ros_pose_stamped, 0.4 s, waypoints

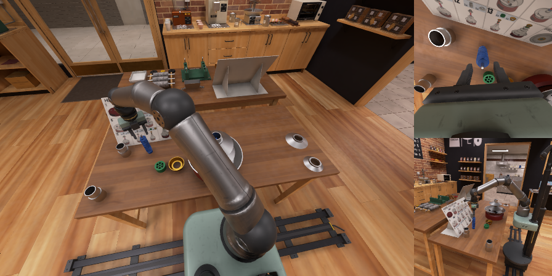R 532 406 164, 0 0 -100, 39 -92 0, 49. Base. Camera 8 138 710, 63 -10 -77, -16 -99 0
pose: {position: {x: 0.5320, y: 0.4057, z: 0.1637}, orientation: {x: 0.980, y: 0.199, z: -0.002, w: 0.002}}
gripper: {position: 0.0486}
base: {forward: 0.0000, left: 0.0000, turn_left: 0.000}

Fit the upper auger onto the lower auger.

pose: {position: {x: 0.5318, y: 0.4056, z: 0.1119}, orientation: {x: 0.980, y: 0.199, z: -0.002, w: 0.002}}
base: {forward: 0.0000, left: -0.0002, turn_left: 0.000}
